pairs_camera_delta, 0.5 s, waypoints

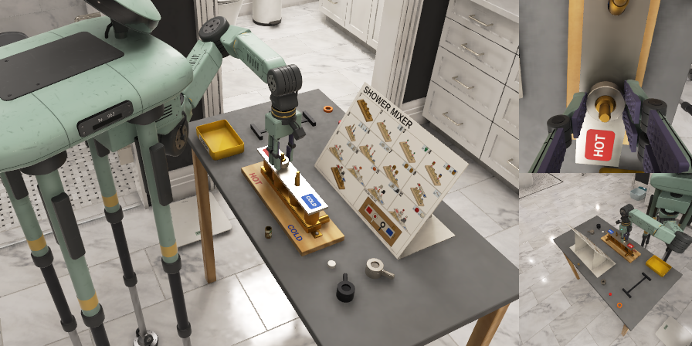R 63 -41 1437, 0 77 64, -85 35 -41, 36. Base. Camera 1022, 0 -77 -64

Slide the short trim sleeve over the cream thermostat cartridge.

position x=+0 y=+5 z=+4 grip=-6
